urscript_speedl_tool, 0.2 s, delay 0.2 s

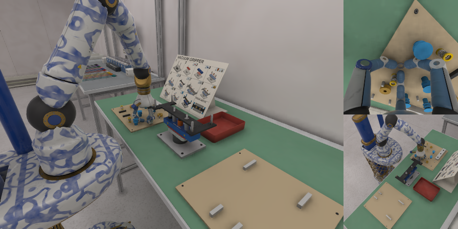R -130 412 763, 0 100 0, -62 0 78, 18, tips 0 -17 132, 15 8 132, -15 8 132. Base. Camera 1269, -1 44 90, 100 1 0

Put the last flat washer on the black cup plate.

speedl(in_tool([0.000, 0.000, 0.000, 0.00, 0.00, 0.00]), a=5)
rq_move(239)
set_thumb([0.000, 0.016, -0.004])
set_index([-0.010, -0.010, 0.000])
set_middle([0.010, -0.005, 0.000])
set_base([0.000, 0.000, 0.00])
